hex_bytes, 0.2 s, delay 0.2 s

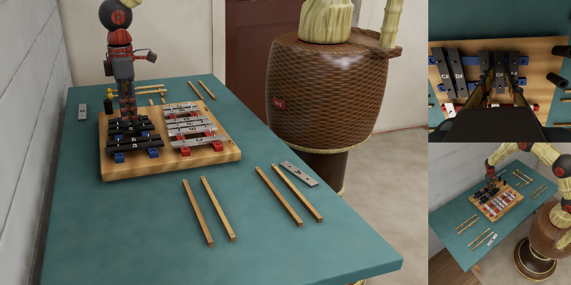R -246 413 971, 0 100 1, -29 -1 96, 29. Base. Camera 488, 0 46 89, 100 1 0

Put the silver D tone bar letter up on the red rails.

81683473F8057FE7C6B95800800800
